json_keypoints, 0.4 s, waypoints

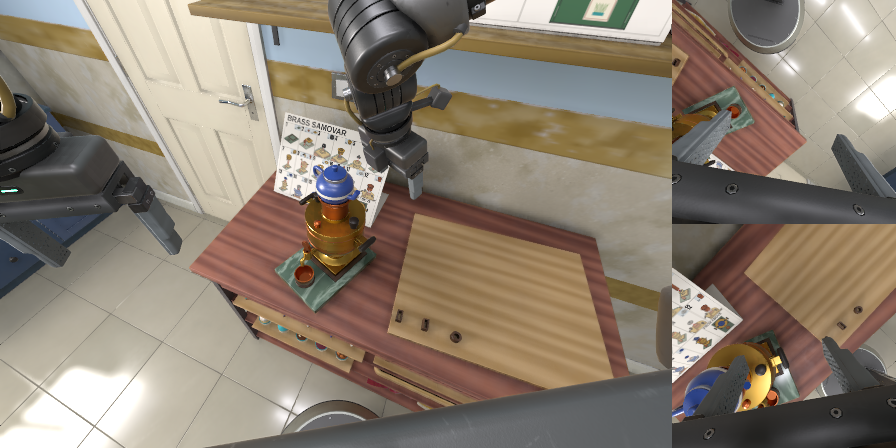R 498 -180 1209, 17 -33 -93, -89 -45 0, 80. L 325 208 1301, 0 0 -100, 0 100 0, 110. Camera 127 -10 1540, 64 -9 -77, -13 -99 0
{"right": {"points": [478.1, -139.7, 1320.7, 542.8, -157.0, 1209.2, 453.2, -202.3, 1209.5]}, "left": {"points": [324.6, 207.8, 1421.2, 324.6, 272.8, 1301.1, 324.6, 142.8, 1301.2]}}

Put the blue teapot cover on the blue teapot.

{"done": true}
